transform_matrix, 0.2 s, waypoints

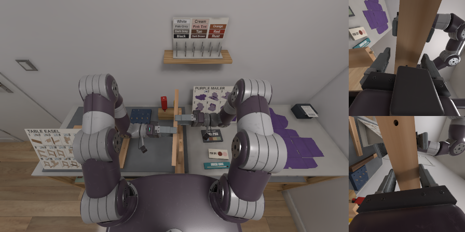R 393 -24 392, 1 100 1, -33 0 94, 60. L 337 -7 371, -5 -100 -4, -34 -2 94, 86. Base. Head -1 53. Camera 18 -2 925, 60 -1 -80, -2 -100 0
right matrix: -0.942 -0.334 0.012 0.393 0.013 -0.002 1.000 -0.024 -0.334 0.942 0.006 0.392; gripper: 0.060
left matrix: 0.939 -0.340 -0.052 0.337 -0.061 -0.017 -0.998 -0.007 0.338 0.940 -0.036 0.371; gripper: 0.086
base: 0.000 0.000 0.000
head: -0.022 0.925

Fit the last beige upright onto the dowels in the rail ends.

right matrix: -0.943 -0.332 0.012 0.393 0.014 -0.003 1.000 -0.024 -0.332 0.943 0.007 0.393; gripper: 0.049
left matrix: 0.939 -0.341 -0.050 0.337 -0.059 -0.017 -0.998 -0.008 0.339 0.940 -0.036 0.371
